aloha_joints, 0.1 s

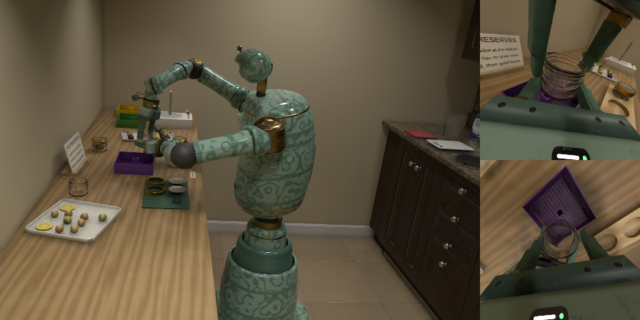R joints 129 24 -115 93 135 -92 113, 540 -125 1035, 14 -6 -99, -41 -91 0, 76. L joints 90 19 -104 105 -11 -41 -64, 541 -126 997, 60 -79 -12, -80 -60 1, 63. Torso joints 278. Base. Camera 407 1783 1596, -14 -94 -32, -99 11 10
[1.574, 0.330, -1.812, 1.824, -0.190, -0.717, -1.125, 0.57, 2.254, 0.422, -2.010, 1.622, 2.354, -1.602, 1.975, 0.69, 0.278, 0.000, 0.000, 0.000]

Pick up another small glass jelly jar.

[1.574, 0.330, -1.812, 1.825, -0.191, -0.718, -1.125, 0.48, 2.283, 0.419, -2.002, 1.607, 2.397, -1.634, 1.971, 0.69, 0.278, 0.000, 0.000, 0.000]
